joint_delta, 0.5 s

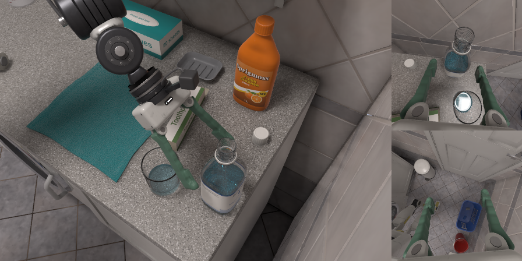R joints 44 127 28 141 -65 39 -45, 369 -374 396, 40 7 -92, 44 -89 12, 124. L joints 5 125 -30 112 10 -7 -63, 564 618 131, 71 -2 -70, -3 -100 -1, 104. Torso joints 476. Camera 719 369 637, -34 47 -81, 83 56 -2

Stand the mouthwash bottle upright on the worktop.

R499501501500501499501500 L655593348583530554511520
